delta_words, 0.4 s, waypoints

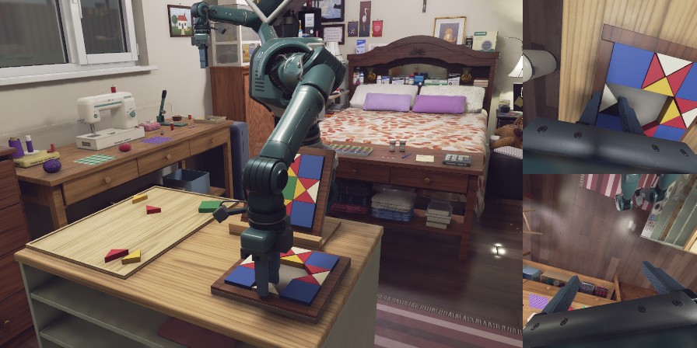R -237 81 1736, 0 100 0, 4 0 -100, 110. L 0 424 655, 0 100 0, 46 0 89, 34. Base. Camera 461, -1 31 95, 100 3 0

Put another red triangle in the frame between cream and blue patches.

R right 0 L left 20 up 24 away 26 tipaway 0 open 2
